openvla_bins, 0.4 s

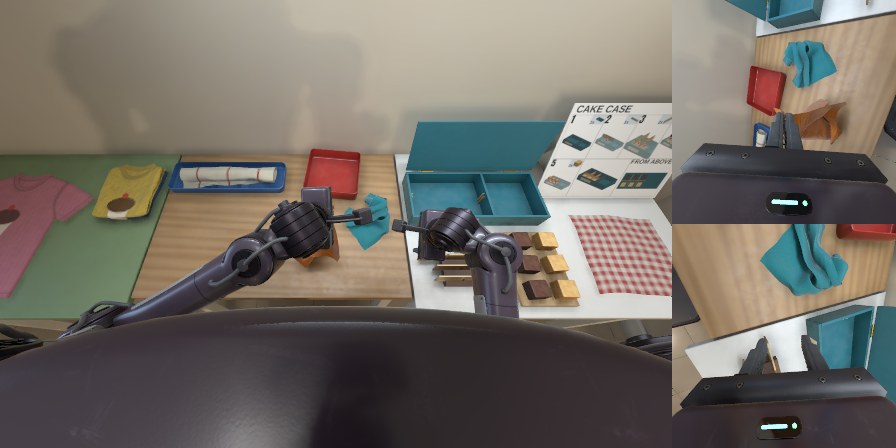R 217 39 682, 0 14 99, 9 -99 13, 49. L -16 -30 573, 17 -18 97, 4 98 18, 2. Base. Head 0 62. Camera 756, 0 -47 -88

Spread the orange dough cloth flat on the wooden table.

128 128 128 128 128 128 113 120 114 109 139 132 125 1 128 128 128 128 128
